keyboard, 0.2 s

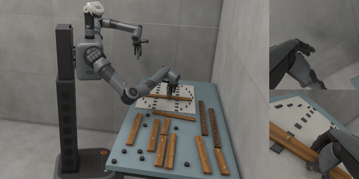R 273 789 1828, -3 100 4, 17 -3 98, 31, tips 17 23 124, 26 71 125, 6 71 124, -14 43 56. L 60 647 2330, 0 100 0, -9 0 -100, 96, tips 17 13 122, 29 -106 123, 6 -107 125, -18 -107 121. Base. Camera 814, 2 38 93, 100 -4 0

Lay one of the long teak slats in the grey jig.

R> f1 w1 z2 thumb 0 -4 0 index 0 3 0 middle 0 2 0
